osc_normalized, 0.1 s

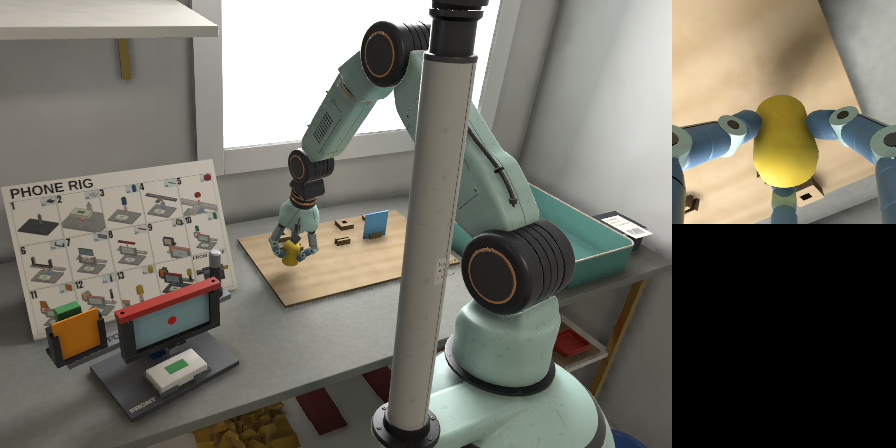R 547 89 72, 22 3 -98, 84 50 20, 33, tips 0 -25 146, 21 12 146, -21 12 146. Base. Camera -469 579 772, 75 -45 -48, -47 -88 8

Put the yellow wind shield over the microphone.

[-0.042, 0.073, 0.066, 0.000, 0.000, 0.014, 0.74, 0.000, 0.000, 0.000, 0.000, 0.000, 0.000, 0.000, 0.000, 0.000, 0.000, 0.000, 0.000]
